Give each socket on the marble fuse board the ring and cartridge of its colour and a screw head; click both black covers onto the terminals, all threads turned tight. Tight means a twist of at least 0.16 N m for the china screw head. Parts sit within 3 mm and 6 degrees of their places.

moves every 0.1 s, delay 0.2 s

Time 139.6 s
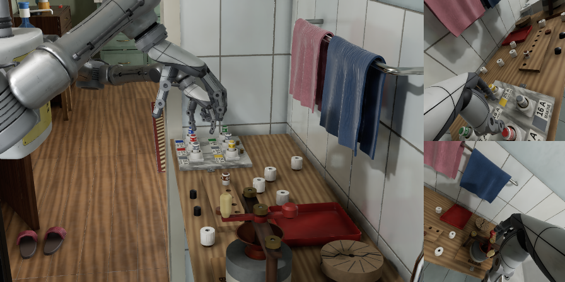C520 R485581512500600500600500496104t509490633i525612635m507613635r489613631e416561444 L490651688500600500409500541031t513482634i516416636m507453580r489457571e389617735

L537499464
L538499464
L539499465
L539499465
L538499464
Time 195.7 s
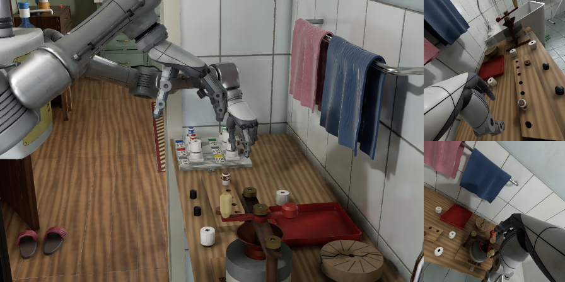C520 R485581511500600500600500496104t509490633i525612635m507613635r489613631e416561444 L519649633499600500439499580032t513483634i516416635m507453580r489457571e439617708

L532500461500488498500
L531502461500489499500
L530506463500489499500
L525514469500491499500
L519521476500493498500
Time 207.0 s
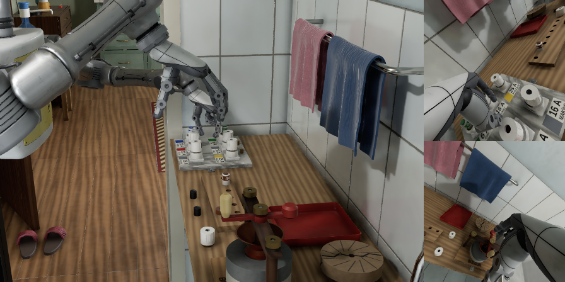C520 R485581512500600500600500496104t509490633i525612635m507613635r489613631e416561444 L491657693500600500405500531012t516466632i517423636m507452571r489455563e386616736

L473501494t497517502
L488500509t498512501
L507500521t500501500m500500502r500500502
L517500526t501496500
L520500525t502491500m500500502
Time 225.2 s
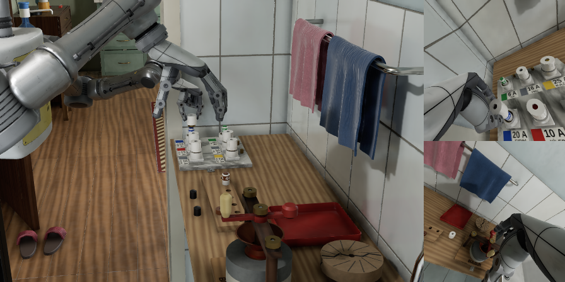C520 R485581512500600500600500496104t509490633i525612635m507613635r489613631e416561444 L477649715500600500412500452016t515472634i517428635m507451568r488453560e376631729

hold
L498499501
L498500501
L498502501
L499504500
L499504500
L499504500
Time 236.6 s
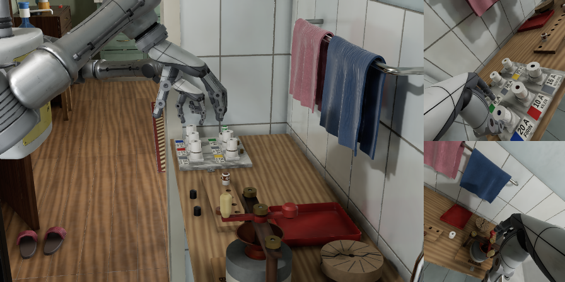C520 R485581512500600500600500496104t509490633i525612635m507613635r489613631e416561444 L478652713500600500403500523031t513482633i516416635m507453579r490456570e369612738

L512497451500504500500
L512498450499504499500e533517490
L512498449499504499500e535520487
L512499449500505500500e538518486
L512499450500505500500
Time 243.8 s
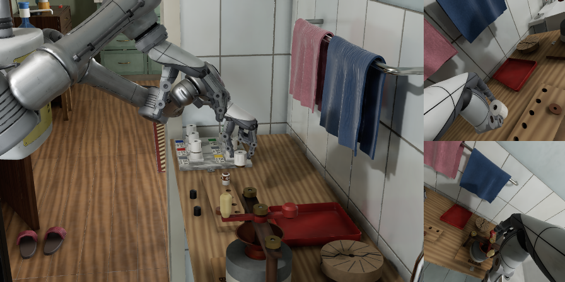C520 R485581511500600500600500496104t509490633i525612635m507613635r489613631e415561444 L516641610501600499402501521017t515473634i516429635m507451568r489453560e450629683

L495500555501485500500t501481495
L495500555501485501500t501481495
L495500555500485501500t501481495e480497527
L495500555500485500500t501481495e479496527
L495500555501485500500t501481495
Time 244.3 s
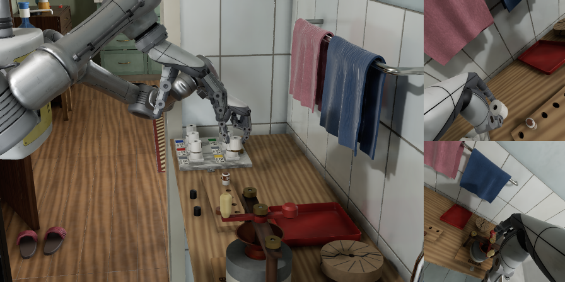C520 R485581511500600500600500496104t509490633i525612635m507613635r489613631e415561444 L514641640500600499400500492017t515473634i516429635m507451568r489453560e439631698

L495500554501486500500t501481495
L495499553501486500500t501481495
L495499554501486500500t501481495
L495500554501487500500t501481495
L495500553500488500500t501481495e480492518
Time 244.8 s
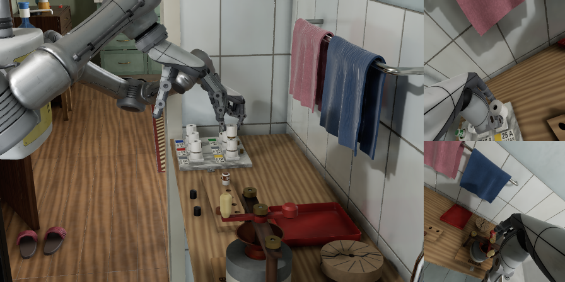C520 R485581511500600500600500496104t509490633i525612635m507613635r489613631e415561444 L512642669500600500406500466017t515473634i516429635m507451568r489453560e426629712

L495499553500488500500t501481495e482490517
L495499553501488500500t501481495
L495499553501489500500t501481495
L495500551501490500500t501481495
L495502547501491500500t501481495
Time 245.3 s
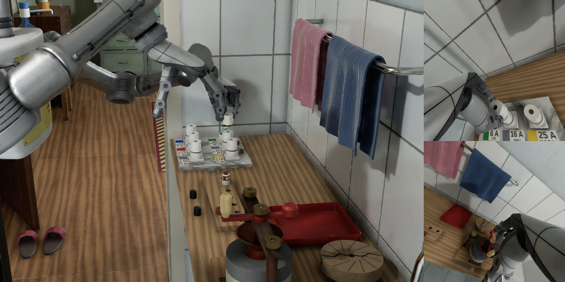C520 R485581512500600500600500496104t509490633i525612635m507613635r489613631e415561444 L509642699500600499416500445017t515473634i516429635m507451568r489453560e415625722

L495505539501493500500t501481495
L497509525501496500500t501481495
L498512513501498500500t501481495
L499511505t501481495
L499509501500499499500t501481495
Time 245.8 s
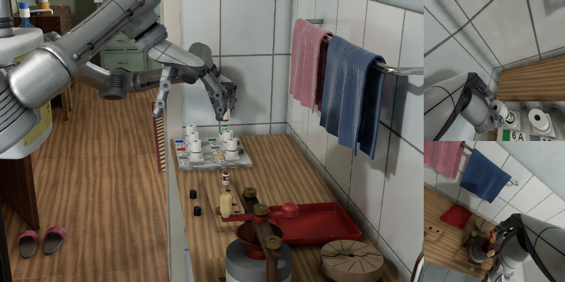C520 R485581512500600500600500496104t509490633i525612635m507613635r489613631e415561444 L508645720499600500424499435017t515473634i516429635m507451568r489453560e407623727

Lt501481495
Lt501481495
L499499499t501481495
Lt501481495
Lt501481495
Lt501481495
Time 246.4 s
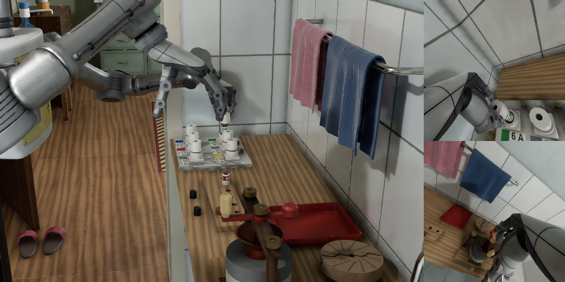C520 R485581512500600500600500496104t509490633i525612635m507613635r489613631e416561444 L508649720500600500425500434017t515473634i516429635m507451568r489453560e406625726

L498499499t501481495
L498499498t501481495
Lt501481495
Lt501481495
Lt501481495
Lt501481495
L499500500t501481495
L499502500t501481495
L499503500t501481495
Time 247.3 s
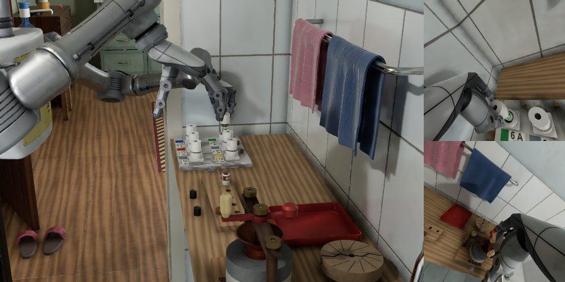C520 R485581512500600500600500496104t509490633i525612635m507613635r489613631e416561444 L507649720500600500425500434017t515473634i516429635m507451568r489453560e406625726

L499504500t501481495
L499504500t501481495
L499504500t501481495e500499501
L499504499t501481495
L499504500t501481495
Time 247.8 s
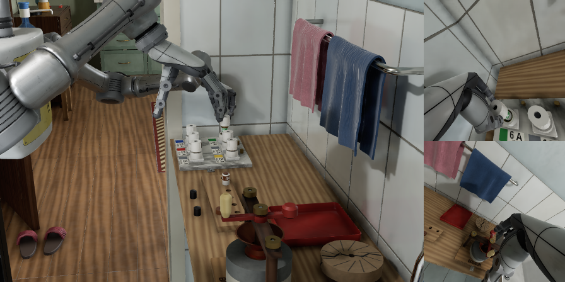C520 R485581512500600500600500496104t509490633i525612635m507613635r489613631e416561444 L507652720500600500425500434017t515473634i516429635m507451568r489453560e405626726

L499504500t501481495
L499504500t500481495
L499504500t500481495
L499504499t500481495
L499504499t500481495
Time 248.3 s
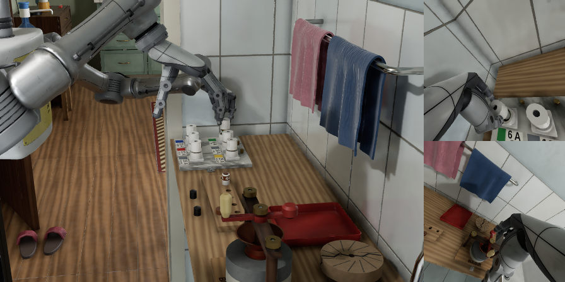C520 R485581512500600500600500496104t509490633i525612635m507613635r489613631e416561444 L507654720500600500425500434017t515473634i516429635m507451568r489453560e404626726

L499504500t500481495
L498504500t500481495
L498504500t500481495
L499503500t500480495
Lt500480495
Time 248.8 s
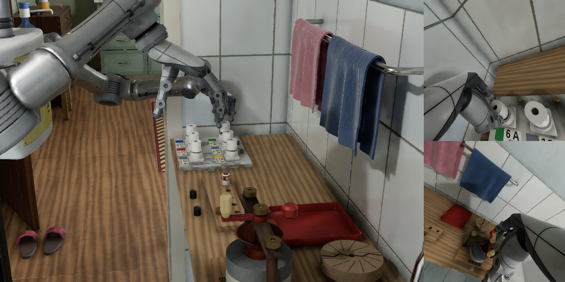C520 R485581512500600500600500496104t509490633i525612635m507613635r489613631e416561444 L507657720500600500425500434017t515473634i516429635m507451568r489453560e404628725

Lt500480495i503518495
Lt500480495
Lt500480495
L503500502t500490498i501509498
L510498507t500500499i499500500
L510498514t500499500i500498500
L503499522i500495500
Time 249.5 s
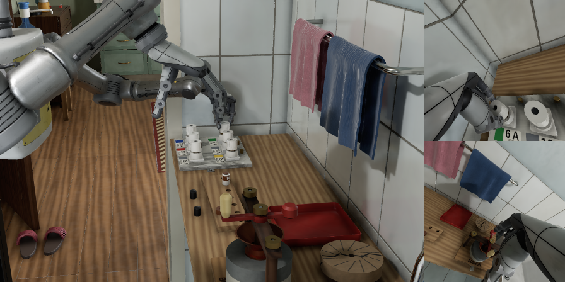C520 R485581511500600500600500496104t509490633i525612635m507613635r489613631e416561444 L508658720500600500425500434018t514475634i517430635m507451568r489453560e404628725

L501499527t502489499i500497500
L506499528t502488499i500498500
L511499513i500496500
L513499488t500499500i500495500m500501503r500501503
L513498473i500496500m500502507r500501505
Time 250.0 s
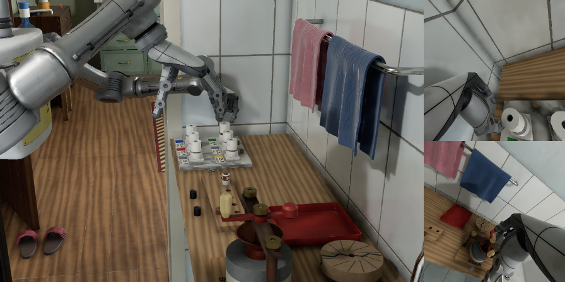C520 R485581512500600500600500496104t509490633i525612635m507613635r489613631e416561444 L511657731500600499425499434023t514478634i516427635m507451568r489453560e405625726

L512498467m500502508r500501506
L505501466t498512502m500500505r500502505
L494501470t497517502
L486500487t498515502e494502501
L484499512t500503500m500500502r500500501
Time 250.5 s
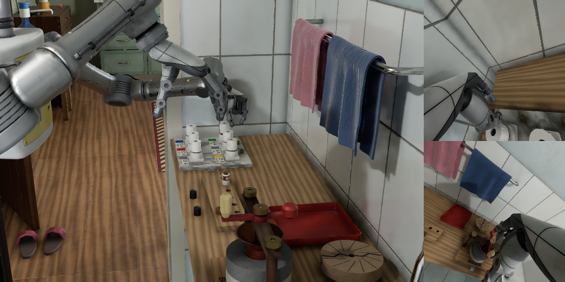C520 R485581512500600500600500496104t509490633i525612635m507613635r489613631e416561444 L518657720500600500424500434015t516469633i516422635m507453576r489455567e413628721

L485500527t501497500i500499500m500500503r500500502
L487500530t501494500r500500502
L494499530t503485500
L504500528t503481499
L511500514t503484498
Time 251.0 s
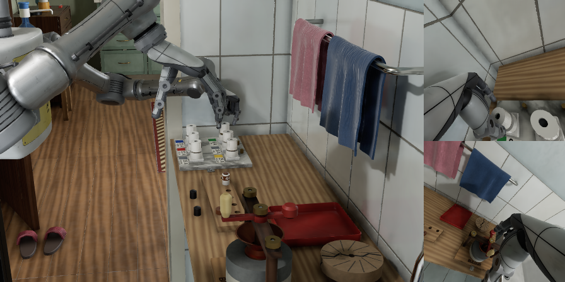C520 R485581511500600500600500496104t509490633i525612635m507613635r489613631e415561444 L510657725500600500425500434037t512491634i516421635m507453579r489456570e405627725

L514499489t501496499m500500501
L513498473t500503500r500501501
L511498469t499507501
L504499468t498515503r500500501
L493500471t497517503
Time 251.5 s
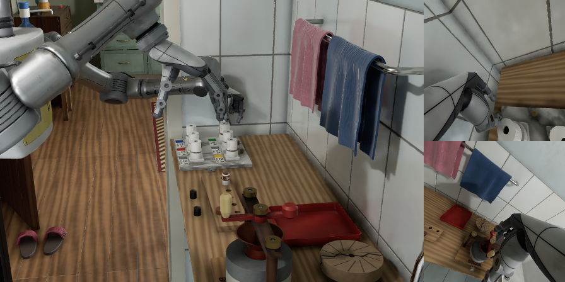C520 R485581512500600500600500497104t509490633i525612635m507613635r489613631e416561444 L516658727500600500425500434011t516465632i516421635m507453580r489456570e409626724

L486500487t497515502
L485500511t500503500e487496509
L486500526t501497500
L487500530
L493499531t503485499
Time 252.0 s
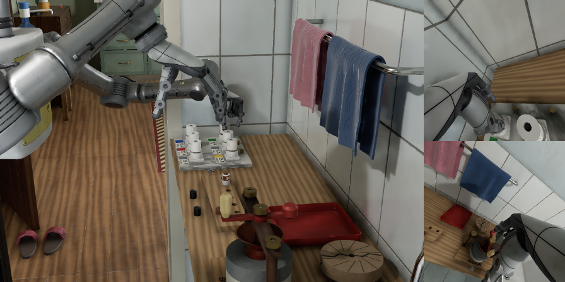C520 R485581511500600500600500496104t509490633i525612635m507613635r489613631e415561444 L513658719500600500425500434030t513483635i516421635m507453580r489456571e409628723

L504500529t503481499
L512500514t503484498
L514499488t501497500
L513498472t500503500
L511498469t499506501
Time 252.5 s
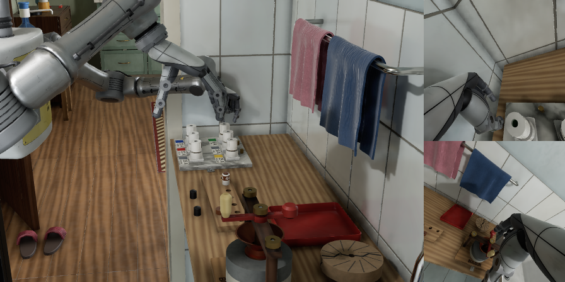C520 R485581512500600500600500496104t509490633i525612635m507613635r489613631e416561444 L512658732500600499425499434020t515473634i516421635m507453580r489456571e406625726

L504499469t498514502
L493500471t497517503
L486500486t498515502
L485500511t500504500
L486500527t501497499e485492512
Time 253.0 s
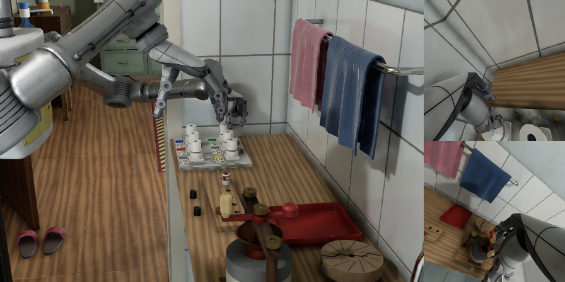C520 R485581511500600500600500496104t509490633i525612635m507613635r489613631e415561444 L516658717500600500425500434023t514476634i516421635m507453580r489456571e412629721

L487500530e485490513
L493499531t503485500
L503500531t503481499
L511500515t503481499
L514499489t501494499
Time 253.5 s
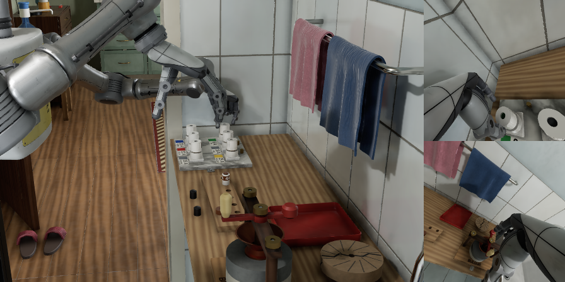C520 R485581511500600500600500496104t509490633i525612635m507613635r489613631e415561444 L510658727500600500425500434036t512489634i516421635m507453580r489456571e404626726

L513498473t500502500
L511498469t499506501
L505501468t498513502
L494502470t497517503
L490501479t497517502
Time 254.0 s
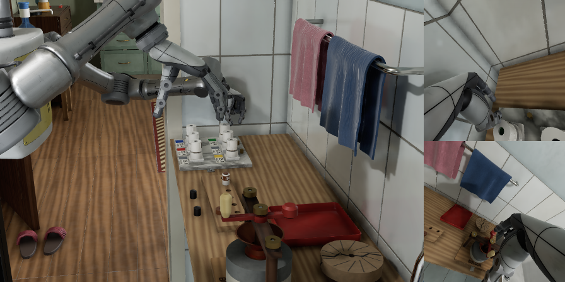C520 R485581512500600500600500497104t509490633i525612635m507613635r489613631e416561444 L517658724500600500425500434011t516464631i516421635m507453580r489456571e411627723

L494499491t500503500
Lt501497500
hold
hold
hold
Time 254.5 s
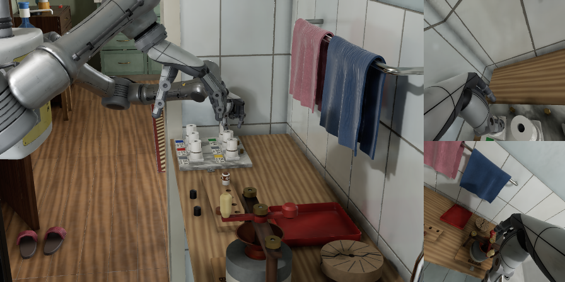C520 R485581511500600500600500496104t509490633i525612635m507613635r489613631e415561444 L515658715500600500425500434026t514480634i516421635m507453580r489456571e412630720

L492499513t500498500
L485499524t501495500i500504500
L481500514
L479501506t501498499e484498508
L484501504i499504500
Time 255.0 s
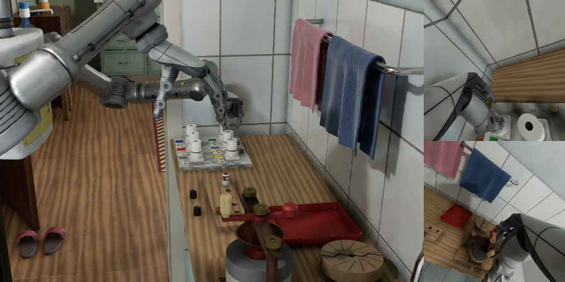C520 R485581511500600500600500496104t509490633i525612635m507613635r489613631e415561444 L513658718501600499424500434025t514479635i517422635m507453580r489456571e408629722

hold
L499500500t500501500i500504500
L501499498500504501500i501504500
L500499498500523500500i501504500
L499499499500540500500t500497500i500503499
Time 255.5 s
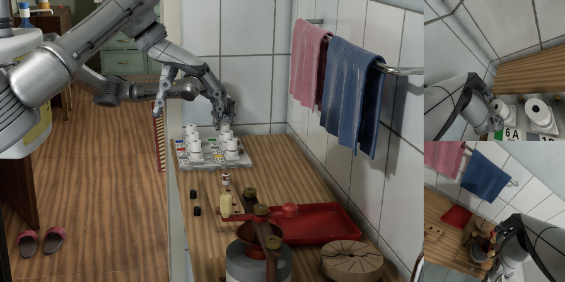C520 R485581512500600500600500497104t509490633i525612635m507613635r489613631e416561444 L507659720500600500424500435021t514477634i516428635m507453580r489456571e403628725

L497498500500530499500t501489498i501511497m500500498r500500498
Lt502480496i503519494m500500496r500500497
Lt502477494i504525491r500500497
Lt501478494m500500497r500500497
L499498499500504500500t502477493i505526491m500500497r500500497
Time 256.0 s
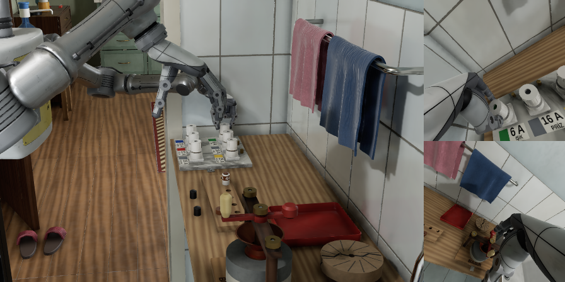C520 R485581512500600500600500496104t509490633i525612635m507613635r489613631e415561444 L507659720500600500405500470017t515473633i516428635m507453578r489456570e397622730

L499499499500519500500t502476493m500500497r500500497
L499499499500532500500t502477494i504526491m500500497r500499497
L499498498499524500500t501477494m500500497r500499497
L499498498499509499500t501478494m500500497r500499497
Lt501479494m500500497r500499497
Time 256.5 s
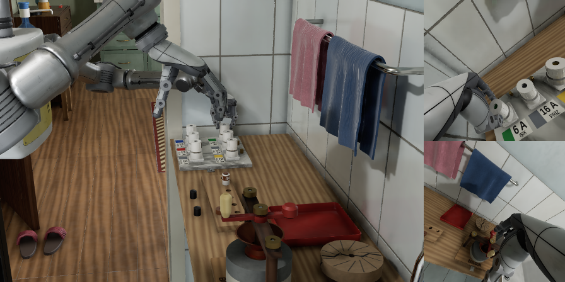C520 R485581512500600500600500497104t509490633i525612635m507613635r489613631e416561444 L507659721500600501400500494015t515472633i518429635m507453573r489456565e395617733

L498498497500501500500t502478494m500499498
Lt501483496i503520494
L499498496t500495499i501507498m500500501r500500501
L499497495t500501500i501500500
Li501500500
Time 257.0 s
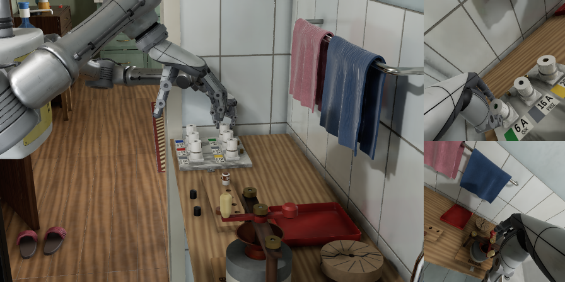C520 R485581512500600500600500496104t509490633i525612635m507613635r489613631e416561444 L507659720500600500400500502015t515472634i516429636m507452569r489454561e395615734

Lt500501500i501500500
hold
Lt500502500i500498500
Lt499505499i500494499m500501503r500501503
Li500494499m500500506r500501505
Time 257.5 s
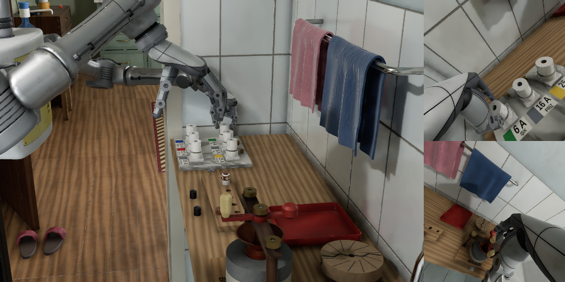C520 R485581512500600500600500496104t509490633i525612635m507613635r489613631e416561444 L507659719500600500400500502020t514475634i517426636m507452570r489454562e395615734

Lt500499500i500499500m500500507r500501506
L499493500m499500506r500501505
L499483500m499500504r500501504
L498479496500501500500
L497482489500502500500
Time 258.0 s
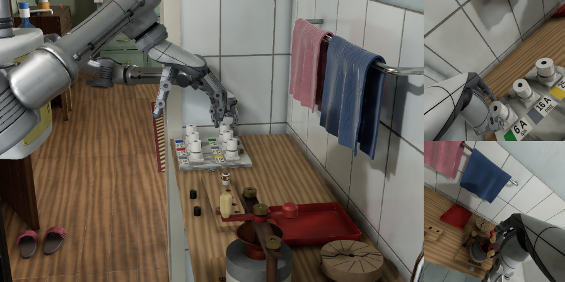C520 R485581512500600500600500496104t509490633i525612635m507613635r489613631e416561444 L507657719500600500400500502023t514477634i517422636m507453578r489456569e395615734

L494487477500504500500m500500501r500500501
L491491465500507500500
L489495455500509500500
L488497451500511500500
L487498449499512500500
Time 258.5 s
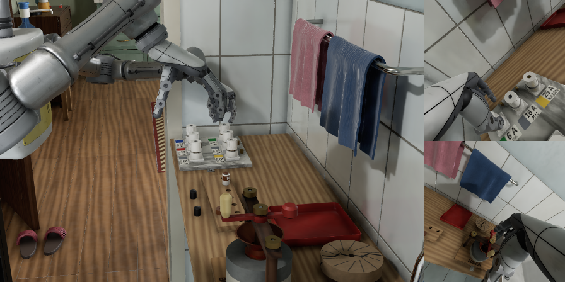C520 R485581512500600500600500496104t509490633i525612635m507613635r489613631e416561444 L505649707500600500401500510022t514476634i517422636m506453580r489457571e395612736

L487499448499513501500
L488499448499513501500
L488500449499514500500
L487500449500514500500
L487499449500515500500
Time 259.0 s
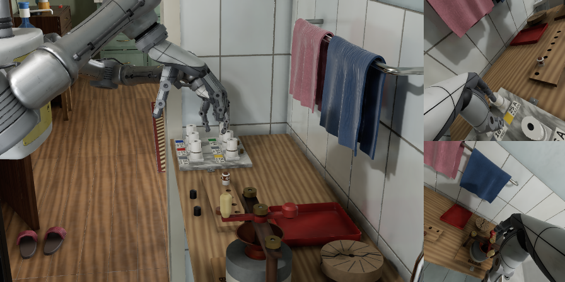C520 R485581512500600500600500496104t509490633i525612635m507613635r489613631e416561444 L498649679500600500406500533022t514476634i517422636m506453580r489457571e399615733

L488499449499515500500
L488499449499515501500
L487499449499514501500
L487499449499514500500
L488499449499514500500
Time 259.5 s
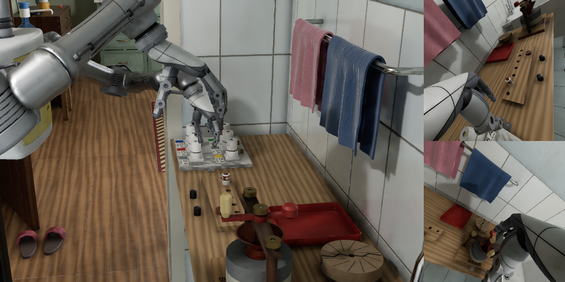C520 R485581511500600500600500496104t509490633i525612635m507613635r489613631e416561444 L492649651500600501419499558022t514476634i517422636m506453580r489457571e410620727

L487499449499513500500
L488504451499512500500
L488510453500512500500
L490518461500510500500
L492527472499508500500
